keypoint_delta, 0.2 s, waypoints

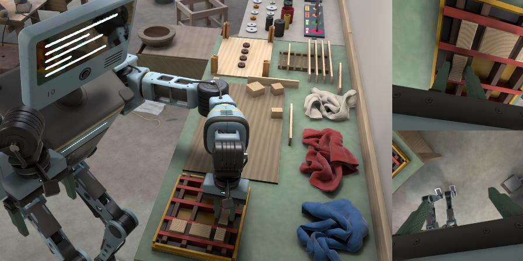R -308 658 566, 0 100 0, -60 0 -80, 110. L 72 868 732, 0 100 -1, -97 0 24, 30. Base. Camera 930, 0 62 78, 100 1 0

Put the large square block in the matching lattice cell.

R500500500 L501480503 B500500500
